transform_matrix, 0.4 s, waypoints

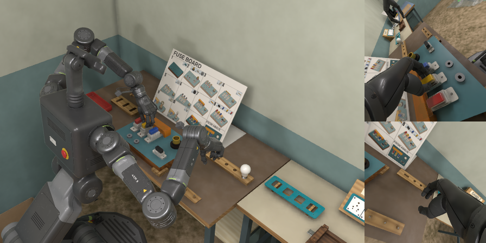R 361 -416 171, 0 0 -100, 100 0 0, 28, tips 15 25 125, 24 68 125, 7 68 125, -10 41 66, -21 39 59. L 371 13 95, 0 0 -100, 2 100 0, 15, tips 15 -31 124, 23 -61 125, 6 -60 125, -10 -43 55, -22 -42 51. Base. Camera -507 -1193 1272, 53 58 -62, 74 -67 1
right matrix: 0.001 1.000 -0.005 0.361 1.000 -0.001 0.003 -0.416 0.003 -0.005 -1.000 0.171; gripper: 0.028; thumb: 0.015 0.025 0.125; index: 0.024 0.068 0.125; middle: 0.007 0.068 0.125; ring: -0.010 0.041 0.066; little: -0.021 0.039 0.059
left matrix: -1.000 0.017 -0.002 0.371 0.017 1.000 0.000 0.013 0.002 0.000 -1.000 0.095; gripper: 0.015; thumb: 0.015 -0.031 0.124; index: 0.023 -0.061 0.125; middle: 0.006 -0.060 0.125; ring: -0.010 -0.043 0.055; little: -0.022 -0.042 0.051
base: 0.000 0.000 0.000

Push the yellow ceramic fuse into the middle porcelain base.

right matrix: 0.001 1.000 -0.004 0.361 1.000 -0.001 0.003 -0.416 0.003 -0.004 -1.000 0.171; index: 0.024 0.068 0.126
left matrix: -1.000 0.016 -0.002 0.371 0.016 1.000 0.000 0.013 0.002 0.000 -1.000 0.086; gripper: 0.000; thumb: 0.016 -0.052 0.116; index: 0.022 -0.050 0.121; middle: 0.006 -0.048 0.119; ring: -0.010 -0.043 0.056; little: -0.021 -0.042 0.051
